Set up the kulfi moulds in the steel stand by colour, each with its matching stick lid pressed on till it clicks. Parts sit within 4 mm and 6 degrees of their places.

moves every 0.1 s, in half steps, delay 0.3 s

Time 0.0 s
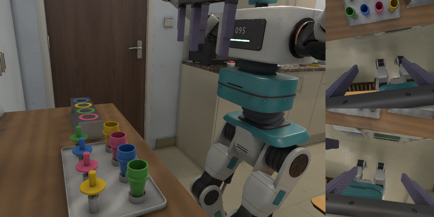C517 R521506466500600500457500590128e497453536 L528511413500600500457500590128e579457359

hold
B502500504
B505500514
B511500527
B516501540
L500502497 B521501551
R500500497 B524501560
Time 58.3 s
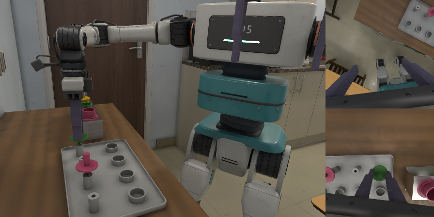C517 R441573401500600500471500596034e436504476 L551511362500600500413500550128e624457347

hold
hold
hold
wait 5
R500494500
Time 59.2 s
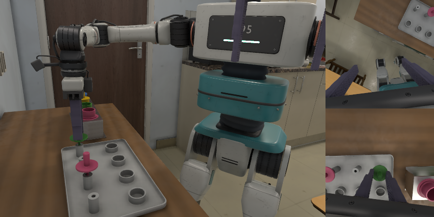C517 R441573401500600500471500596018e436504476 L551511362500600500413500550128e624457347

R500464500500500500494
R500430500
R498410509e498468503
R495404521
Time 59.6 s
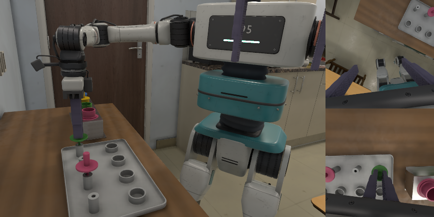C517 R441572401500600500471500596014e436503476 L551511362500600500413500550128e624457347

R489418549
R483440577
R477466595
R474488603
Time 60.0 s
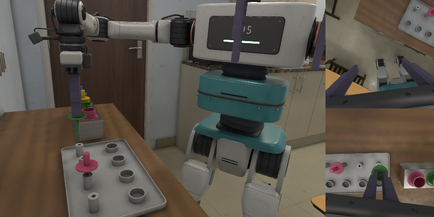C517 R440552404500600499471501596013e436497481 L551511362500600500413500550128e624457347

R474498603
R476502604
R476504604
R476504601
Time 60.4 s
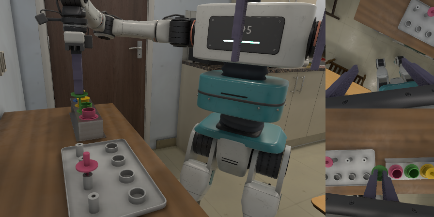C517 R434546426500600499471501596013e441497501 L551511362500600500413500550128e624457347

R479502586
R484502565
R491500536
R497500510
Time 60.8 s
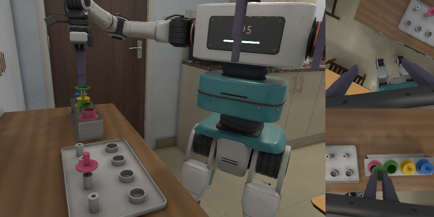C517 R429546448500600499471501596013e452497520 L551511362500600500413500550128e624457347

hold
hold
R500526500
R500552500
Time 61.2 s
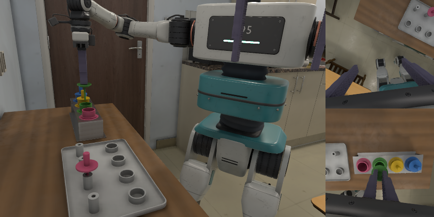C517 R428546455500600500471500596013e454497523 L551511362500600500413500550128e624457347

R500562500e504504508
R501558498
R500546500
R502536501
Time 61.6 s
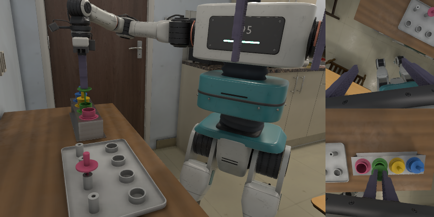C517 R428554455501600500471500596013e455497524 L551511362500600500413500550128e624457347

R500526500
R500522500
R500520500
R500526500
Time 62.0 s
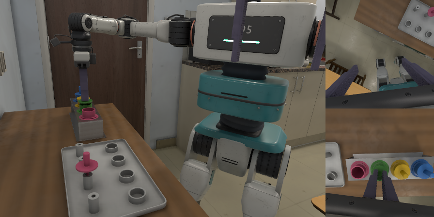C517 R428564454500600500471500596013e455497524 L551511362500600500413500550128e624457347

R500528500
R500526500
R500514500
R500502500
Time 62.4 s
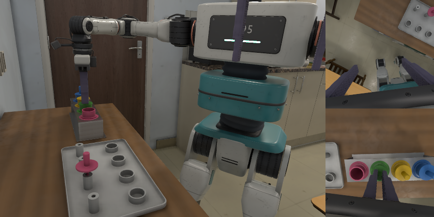C517 R428564454500600500472500596013e455496524 L552511362500600500413500550128e624457347

R500498500
hold
hold
hold
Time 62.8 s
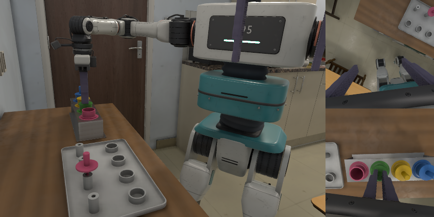C517 R428564454500600500472500596013e456497525 L551511362500600500413500550128e624457347

R500500500502500501521
hold
hold
hold
R500494500
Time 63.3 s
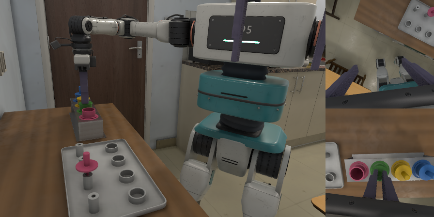C517 R428564454500600500471500596013e455496524 L551511362500600500413500550128e624457347

R501468498
R504444488
R514446458
R523462428
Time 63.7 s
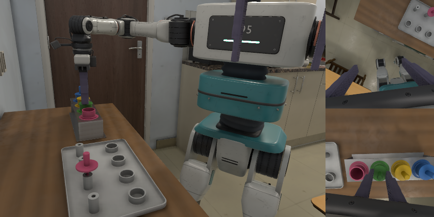C517 R428563454500600501471499596034e455496524 L551511362500600500413500550128e624457347

R531482411
R534498406
R534508406498500499500
R533510405
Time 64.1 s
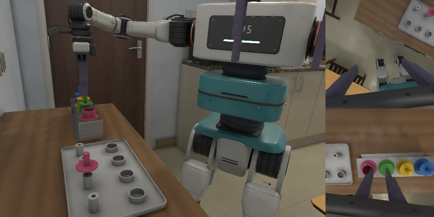C517 R432553443500600500471500596034e447497513 L551511362500600500413500550128e624457347

R530510405
R533508405e473500408
R533508405e480496409
R531510406e487500406
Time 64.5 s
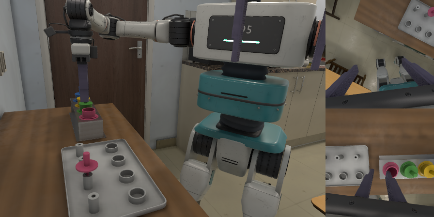C517 R439554422500600500471500596034e438498494 L551511362500600500413500550128e624457347

R531510406e493502405
R533508405
R533508408
R533510408
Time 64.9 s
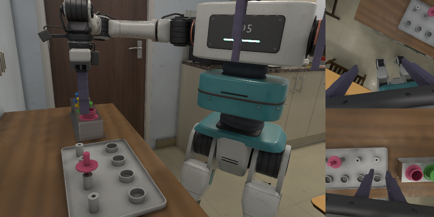C517 R446556401500600501472499596034e436498472 L551511362500600500413500550128e624457347

R531510406
R532508409
R526506425
R519506444
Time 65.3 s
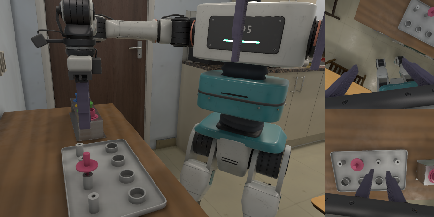C517 R453558380500600501471499596034e439499451 L551511362500600500413500550128e624457347

R510504470
R503500490
hold
hold
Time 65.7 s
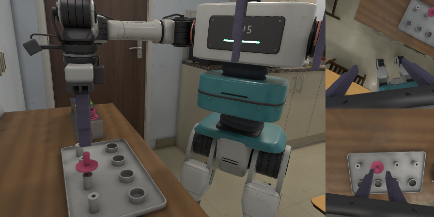C517 R459559365500600501471499596034e444500438 L551511362500600500413500550128e624457347

hold
R499524502
R498546503e497512508
R496552502
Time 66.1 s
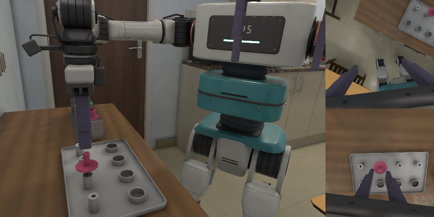C517 R459559365500600500471500596034e444500438 L551511362500600500413500550128e624457347

R500544500
R502536501
R500524500
R500514500
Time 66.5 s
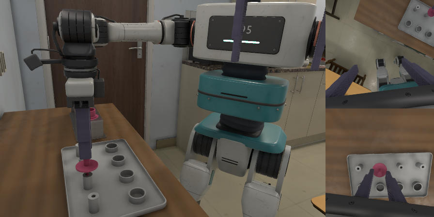C517 R458568365500600500472500596034e443503439 L551511362500600500413500550128e624457347

hold
hold
hold
R498498499500500500475
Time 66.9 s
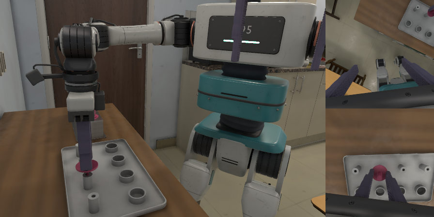C517 R458573365500600500471500596034e443505439 L551511362500600500413500550128e624457347

hold
hold
hold
hold
hold
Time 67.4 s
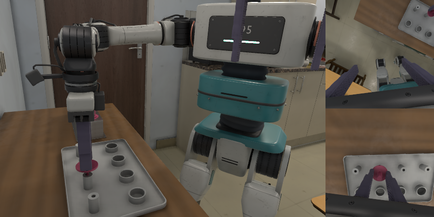C517 R458573365500600500471500596024e444505439 L551511362500600500413500550128e624457347

R500482500500500500494
R500448500
R499420504
R498406513
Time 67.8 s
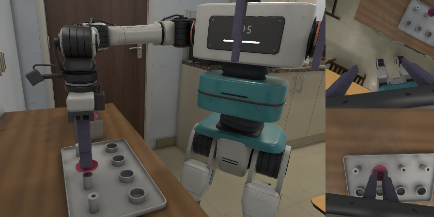C517 R458571365500600500471500596013e443504439 L551511362500600500413500550128e624457347

R491410533
R481428560e479468552
R474454583e473480577
R472476596e475490588
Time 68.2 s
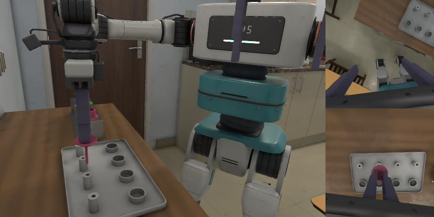C517 R457552369500600499471500596013e442497442 L551511362500600500413500550128e624457347

R471492600
R470498599
R468502601
R470504602
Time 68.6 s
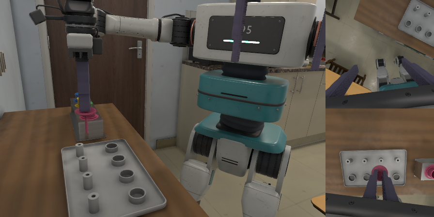C517 R451545389500600499471501596013e437494461 L551511362500600500413500550128e624457347

R470504602
R470502602
R468502601
R470502599
